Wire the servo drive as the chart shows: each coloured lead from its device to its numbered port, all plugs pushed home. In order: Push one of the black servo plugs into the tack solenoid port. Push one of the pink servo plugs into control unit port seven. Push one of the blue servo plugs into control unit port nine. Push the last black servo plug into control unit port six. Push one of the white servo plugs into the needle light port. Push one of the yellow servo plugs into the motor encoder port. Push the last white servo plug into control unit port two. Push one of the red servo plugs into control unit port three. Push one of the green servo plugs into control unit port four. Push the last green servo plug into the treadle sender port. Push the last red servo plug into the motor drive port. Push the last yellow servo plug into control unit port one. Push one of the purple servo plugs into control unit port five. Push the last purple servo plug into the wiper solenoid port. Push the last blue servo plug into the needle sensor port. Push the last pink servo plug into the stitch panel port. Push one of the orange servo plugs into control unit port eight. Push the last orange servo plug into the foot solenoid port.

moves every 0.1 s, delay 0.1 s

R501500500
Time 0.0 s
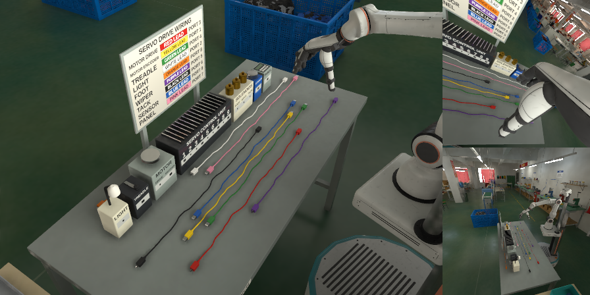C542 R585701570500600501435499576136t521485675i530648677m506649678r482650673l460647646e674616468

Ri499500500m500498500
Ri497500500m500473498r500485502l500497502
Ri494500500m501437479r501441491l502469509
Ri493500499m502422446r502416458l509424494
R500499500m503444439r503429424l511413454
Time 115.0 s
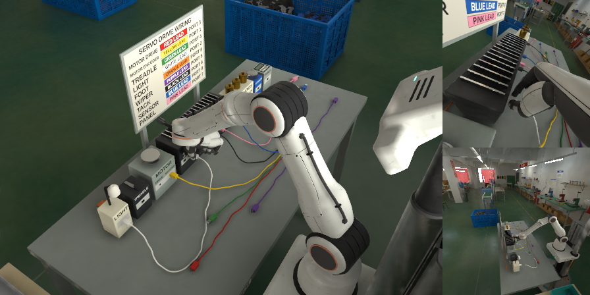C542 R476755526480597515561500579000t522551676i523581678m509564589r485561579l468560572e532633430

R497499500
R497499501
R498499501500500501500
R497499501
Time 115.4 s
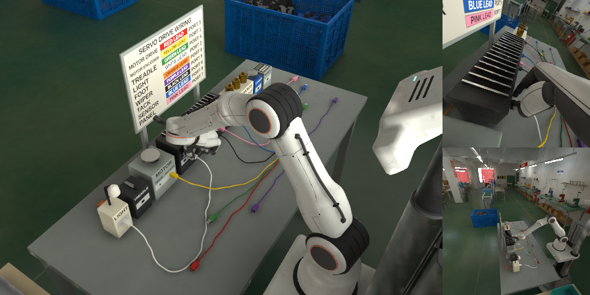C542 R475755526482597515564500577000t521551676i523581678m509564589r485561579l468560572e531634430

R496499502
R496499502
R495499502t506526490i505471488
R495499502
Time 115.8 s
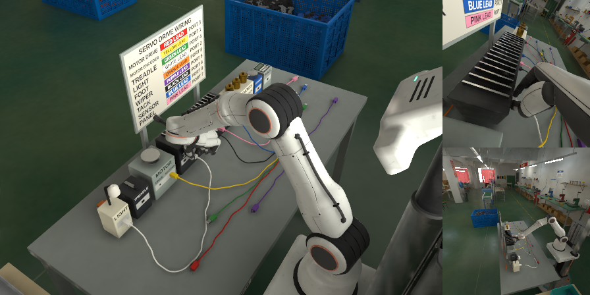C542 R475755526481597515564500577000t520551676i522582678m509564589r485561579l468560572e530634431

R495499502
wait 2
R494499503501500501500
R494499503501501501500
R493499503
R493499503500500500500t509525491
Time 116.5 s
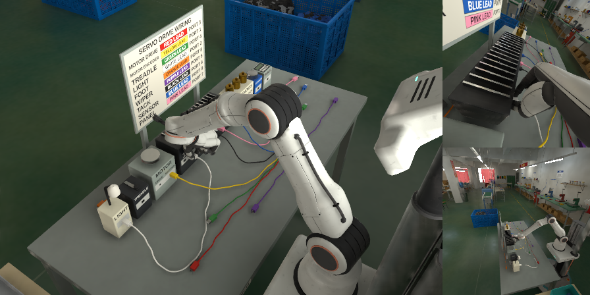C542 R475755527481597516566500576000t518552676i522582678m509564589r485561579l468560572e530635431

Rt506525491
hold
hold
R497499501t504513496i503485495
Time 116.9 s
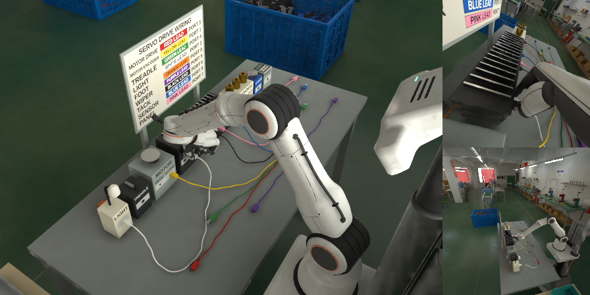C542 R474756527482597515566500575000t517552675i522582678m509564589r485561579l468560572e529635431

R499499499t501500500i500499500
R500499499t501499500i500501500
R500498500t500498500i499501500
R500494499t501498500i500501499
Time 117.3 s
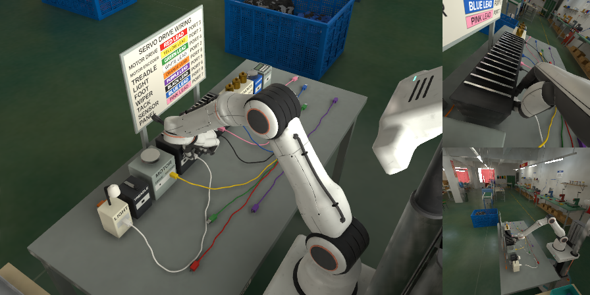C542 R474755527482597516565500576003t517550676i522585679m509564589r485561579l468560572e530634431

R502488498t501497500i500501499
R508480494t502491501i499508499m500498504r500498505l501497503
R515475491t502486501i499513500m500496506l500498504
R520474488t502488501i499512500m500499510r500497510l501497508
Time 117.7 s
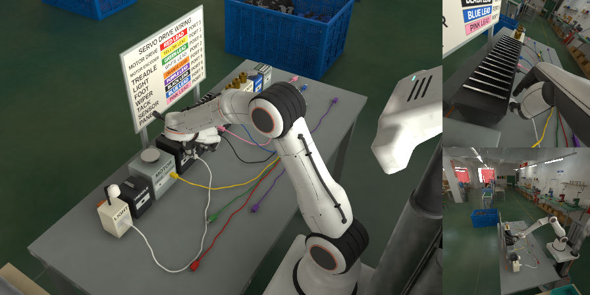C542 R477748525481597516565500576014t519542676i522592678m509562593r486559583l469558575e534630427

R522479485t502492500m500500506r500499506l501499505
R519489487m500500504r500500505
R514498491m499500503r500500503l501500502
R508501495m499500503r500500503l500500502
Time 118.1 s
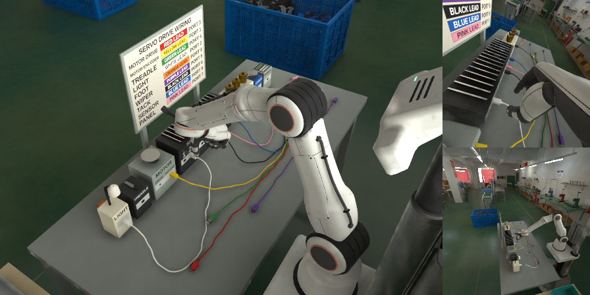C542 R485742520481597516565500576025t521534676i521599678m509561599r486558590l469556580e541625421

Rm500500503r500500503l500500502
Rm500500503r500499502l500500502
Rm500500503r500499502l501500502
R501499499m500501503
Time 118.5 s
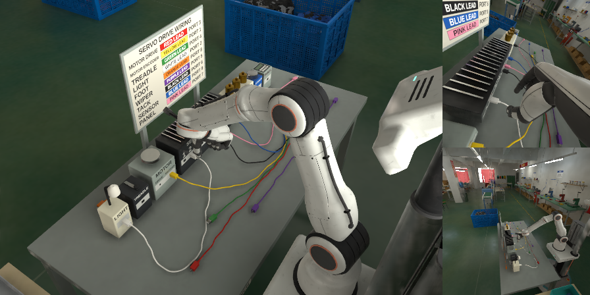C542 R486743519481597516565500576025t521534676i521600678m509561603r486557593l469556583e542625421

Rl501499501 B499494500
Rm500501502 B498482500
B497469500
B496459500
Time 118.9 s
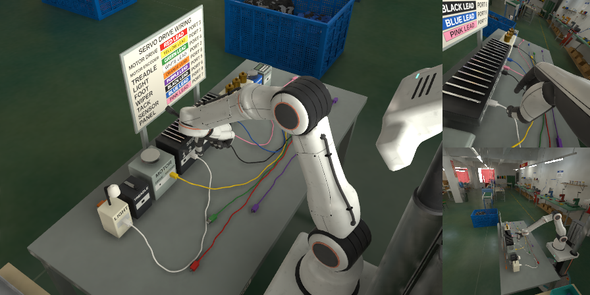C542 R490743524482597516565500576025t521534676i521600678m509561605r486557594l470555584e546625426

B495450500
B494443500
B493439500
B493437500
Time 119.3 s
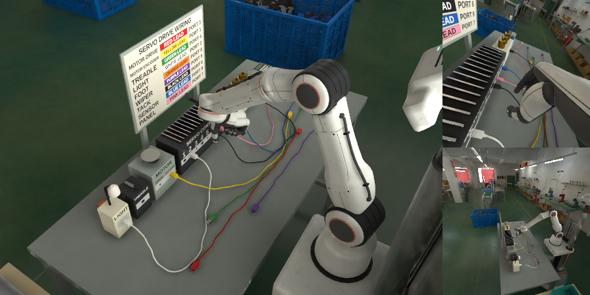C542 R503743541482597516565500576025t521534676i521600678m509561605r486557594l470555584e557625440

B493437500
B494441500
B495448500
B495454500
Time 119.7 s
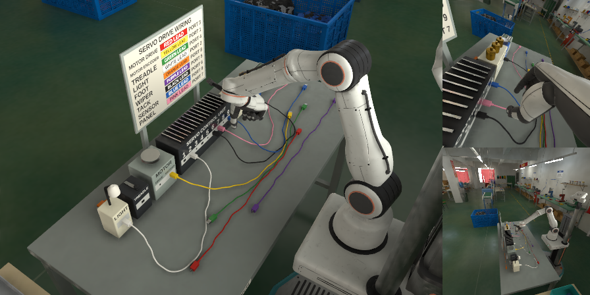C542 R521743564481597516565500576025t521534676i521600678m509561605r486557594l470555584e577625465

B496465500
B498477500
B499490500
hold
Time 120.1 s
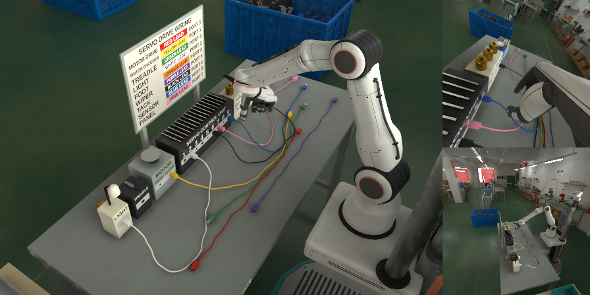C542 R528743573481597515565501576025t521534676i521600678m509561605r486557594l470555584e584625473

hold
hold
hold
R503486499500502500500
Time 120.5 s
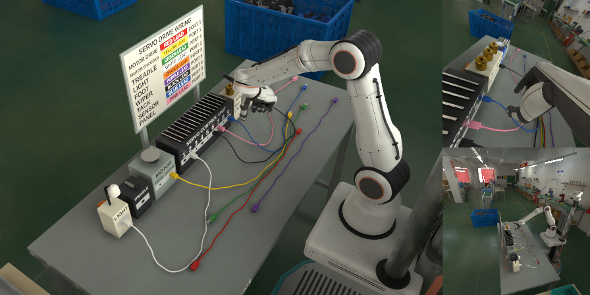C542 R528743572481597516565500576025t521534676i521600678m509561605r486557594l470555584e584625474

R506475499500504501500
R514477499499510501500
R521490499498515501500
R523500500498517501500
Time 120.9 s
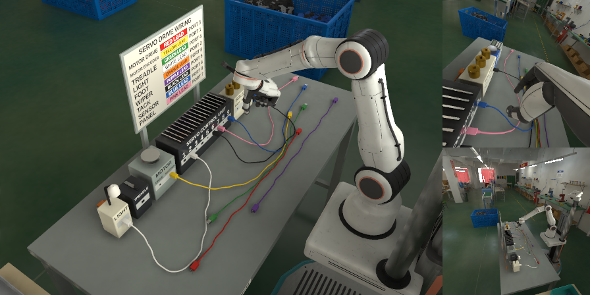C542 R533735572482597517575502566025t521534676i521600678m509561605r486557594l470555584e587623472

R524505499499518501500
R523507499499518501500
R523507499499518501500
R523507499499518500500
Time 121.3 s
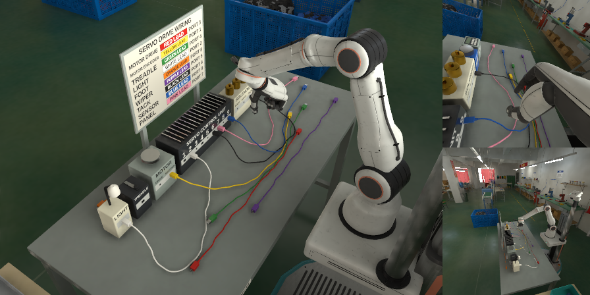C542 R543737572485597520590505543025t521534676i521600678m509561605r486557594l470555584e586624474

R523507498499517500500
R522507499499517500500
R522507499499518499500
R522507499500518499500
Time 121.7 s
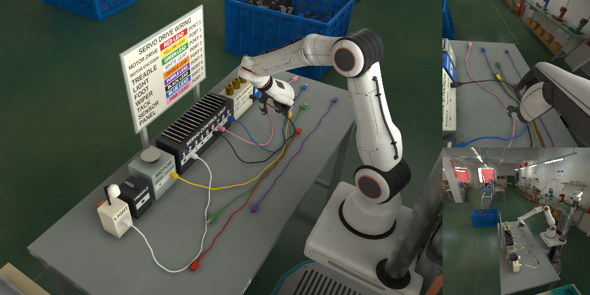C542 R553741572490597522598506518025t521534676i521600678m509561605r486557594l470555584e585626479

R521506499500517499500
R521506499500517499500
R520506499500518499500
R520506499500518499500
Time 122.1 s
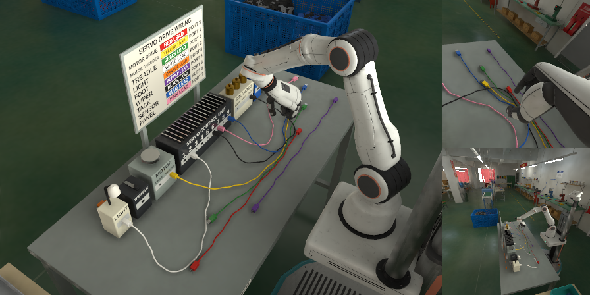C542 R563744572497597524599505491025t521534676i521600678m509561605r486557594l470555584e584629484

R520506499500517498500
R520506499500517498500
R520508499500518498500
R519514500500517498500
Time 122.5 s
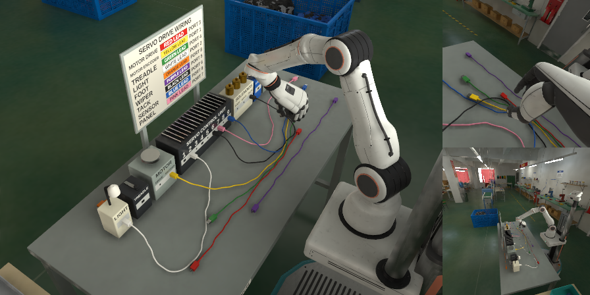C542 R570746572505597524595503468025t521534676i521600678m509561605r486557594l470555584e584631488

R518521500501516498500
R512525499501511499500
R506524498500505500500
R503514499500502500500
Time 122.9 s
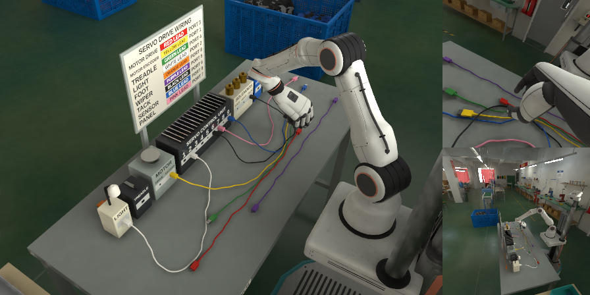C542 R577756572512597523586502449025t521534676i521600678m509561605r486557594l470555584e583637496

hold
hold
R500499499
R501500500t500502500i500497500
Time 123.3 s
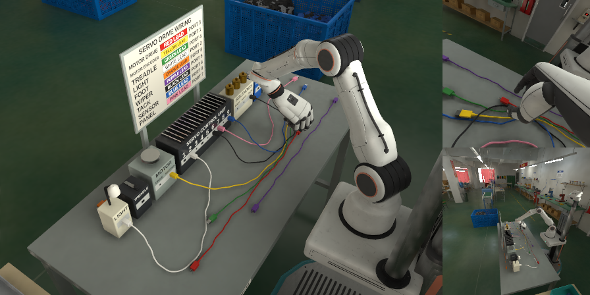C542 R577758572512597523586502449025t521534676i521600678m509561605r486557594l470555584e582638497

R507502508500499500500t500508500i500494500
R513505516500498500500t500504500
R516509519t500504500i500494500
R516512519500498500500t500503500i500494500
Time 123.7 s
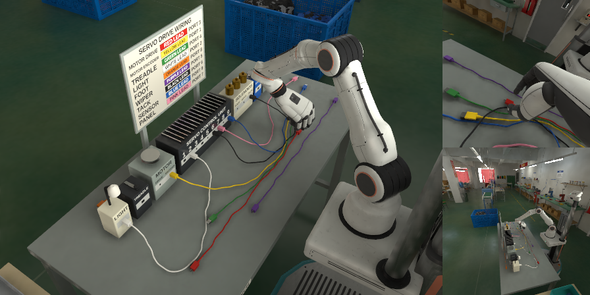C542 R582761578512597523587501450017t521539676i522594678m509561605r486557594l470555584e583641501

R512512516
R509513511501499500500t500499500i500498499
R505512506t500504499i500495498m500500499r500500499
R501509500t500501500i499500500m499500500r500499500
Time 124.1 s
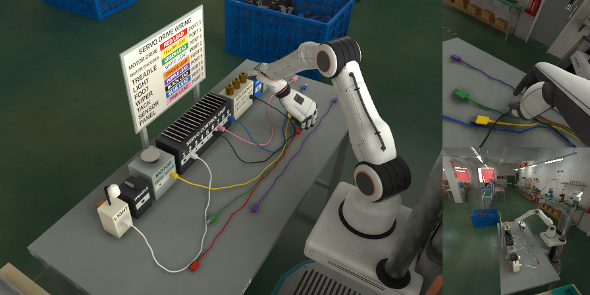C542 R586766584512597523587501451013t521541676i522589678m509562606r486557594l470555584e583644505

R495504492t500502500i500498500r500500499
R490502484t501507498i501493498m500500497r500501497l500501498
R487500480t501514496i502485495m500500495r500500496l501501496
R488499482t499499501i499504501m500500501r500500501l500500501
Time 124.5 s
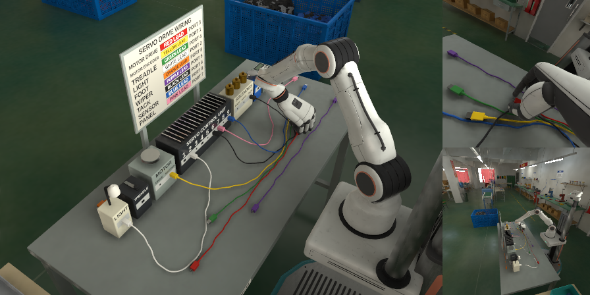C542 R582769579512596524587501452002t522548675i523582676m509562602r486557591l470556582e581644504

R493500488t499495502i499507502
R497502494t500499501i500503501m500500502r500500501l500500502
Rt499497501i499503501m500500501r500500501l500500501
R500502499
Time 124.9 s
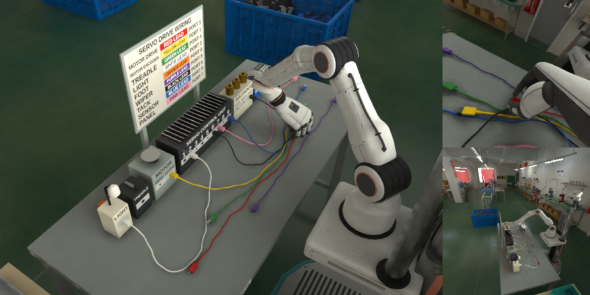C542 R580769576511596524587502451007t524547676i522588678m509562605r486557593l469556584e581643502

Rt497495501m500500501
Ri500501500l501500500
Rt497500501i500497500
R500501499t498503501i501495500
Rt498503500
Rt498505500i501494500
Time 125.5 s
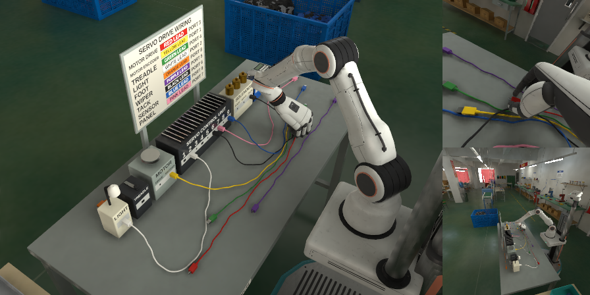C542 R580769576511596524587502451005t524548677i522586678m509562606r486557594l470555585e581643502

Rt497506500i500495500
Rt498501499i500498499
Rt498510497i501489497m500500498r500500498l500500499
R501502499t500519494i503481494m500499495r500500496l500500496
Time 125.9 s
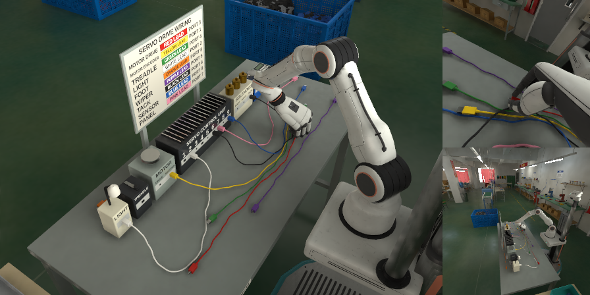C542 R580769576511596524587502451002t523549677i522583678m509562606r486557594l470555585e581643502

Rt500525492i504476492r500500496l501500496
Rm500500495r500500496l501501496
Rm500500497r500500497
Rt500520493i503481493
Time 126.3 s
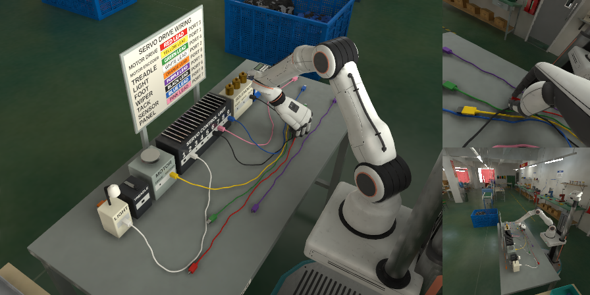C542 R580769576511596524587502451000t523550677i522581679m509561600r486557589l470556580e580643502

R501500499t499508497i501493497m500500502r500500502l501499502
R501499499t498496499i499505499m500500503r500501505l500500502
Rt498492500i499509500m500500506l500499502
R500498498500496500500t498492500i499510500m500500503r500500503l500500503
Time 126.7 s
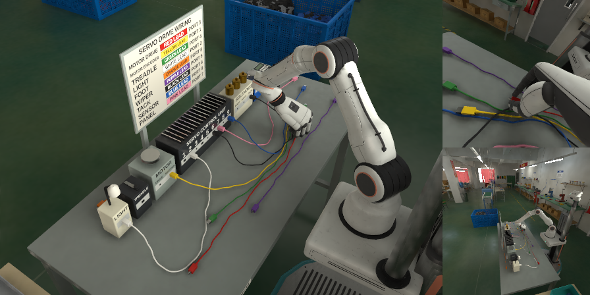C542 R580769575512596524587501452005t522547676i522585678m509561603r486557592l470556581e581643502

R499498496500491500500t499493500i499507500m500500503r500500502
R498499493500491501500t499495500i499502500l500500503
R496499490
R497500492i500499500
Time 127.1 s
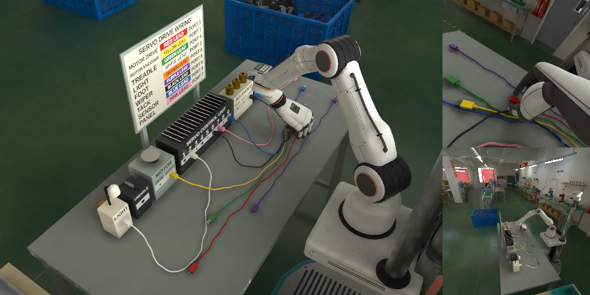C542 R579769573508597524592502461015t521540676i521591678m509562606r486557594l470556584e581640500

R499501496
Rt500501500
hold
Rt500502500
hold
Ri500499500
R501501500t501508498i501492498m500500497r500500498l501500498
